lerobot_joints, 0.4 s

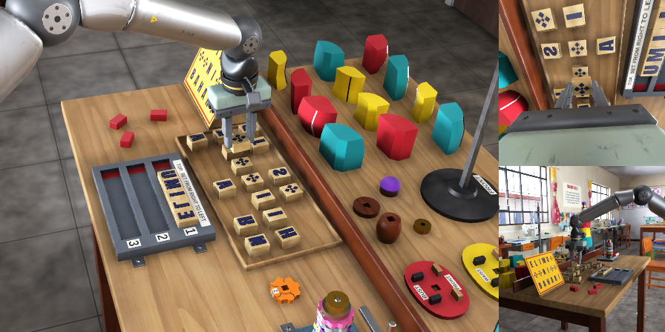R joints -25 50 -11 67 9 61 102, 666 217 860, 4 0 -100, -100 -4 -4, 35. Torso joints 446. Base. Camera 277 -789 1643, 30 73 -62, 94 -34 5
{"j1.pos": -25.5, "j2.pos": 50.5, "j3.pos": -11.5, "j4.pos": 66.8, "j5.pos": 9.4, "j6.pos": 61.4, "j7.pos": 101.9, "grip.pos": 32, "t1.pos": 445.9, "forward.pos": 0.0, "left.pos": 0.0, "turn_left.pos": 0.0}

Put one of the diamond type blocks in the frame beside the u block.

{"j1.pos": -32.3, "j2.pos": 36.9, "j3.pos": -11.2, "j4.pos": 93.1, "j5.pos": 6.4, "j6.pos": 46.6, "j7.pos": 108.5, "grip.pos": 23, "t1.pos": 446.8, "forward.pos": 0.0, "left.pos": 0.0, "turn_left.pos": 0.0}
